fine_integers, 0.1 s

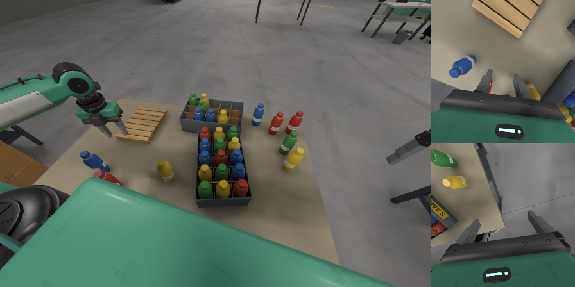R 432 -383 298, 0 0 -100, 0 -100 0, 110. L 362 497 185, 1 0 -100, 47 -88 0, 48. Base. Head 18 51. Camera 125 24 588, 59 19 -78, 31 -95 0
43161,-38309,29752,-31403,-3,38,11000,36200,49696,18542,30461,7536,82,4763,0,0,0,3157,8977

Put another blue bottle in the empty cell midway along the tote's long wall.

43166,-38303,29779,-31406,-3,19,11000,32671,53704,18562,30454,7535,83,4763,0,-1,0,3129,8977
